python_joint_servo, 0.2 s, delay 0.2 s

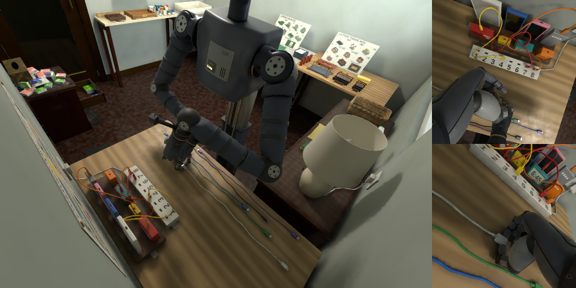R joints 22 19 -94 100 -16 -83 96, 295 5 -4, 0 0 -100, 100 -1 0, 6, tips 17 31 107, 18 61 108, 6 43 74, -10 40 66, -22 39 60. L joints 34 31 -49 122 49 -94 118, 407 28 245, -23 -71 -66, -59 -44 68, 15, tips 15 -26 125, 15 -68 125, 6 -43 74, -10 -40 66, -21 -40 59. Torso joints 886. Base. Camera 708 497 856, -56 -42 -72, -69 71 12
right.servo_j([0.377, 0.329, -1.636, 1.753, -0.287, -1.451, 1.680])
right.gripper.move(0.006)
right.move_thumb(0.017, 0.031, 0.107)
right.move_index(0.018, 0.061, 0.108)
right.move_middle(0.006, 0.043, 0.074)
right.move_ring(-0.010, 0.040, 0.066)
right.move_little(-0.022, 0.039, 0.060)
left.servo_j([0.593, 0.541, -0.855, 2.137, 0.859, -1.649, 2.054])
left.gripper.move(0.015)
left.move_thumb(0.015, -0.026, 0.125)
left.move_index(0.015, -0.068, 0.125)
left.move_middle(0.006, -0.043, 0.074)
left.move_ring(-0.010, -0.040, 0.066)
left.move_little(-0.021, -0.040, 0.059)
torso.move(0.886)
base.move(0.000, 0.000, 0.000)

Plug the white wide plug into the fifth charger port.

right.servo_j([0.377, 0.328, -1.636, 1.751, -0.287, -1.450, 1.680])
right.gripper.move(0.000)
right.move_thumb(0.018, 0.037, 0.104)
right.move_index(0.019, 0.053, 0.104)
right.move_middle(0.006, 0.043, 0.069)
right.move_ring(-0.010, 0.040, 0.061)
right.move_little(-0.020, 0.039, 0.056)
left.servo_j([0.594, 0.541, -0.856, 2.137, 0.859, -1.650, 2.054])
left.move_middle(0.006, -0.043, 0.075)
left.move_little(-0.021, -0.040, 0.058)
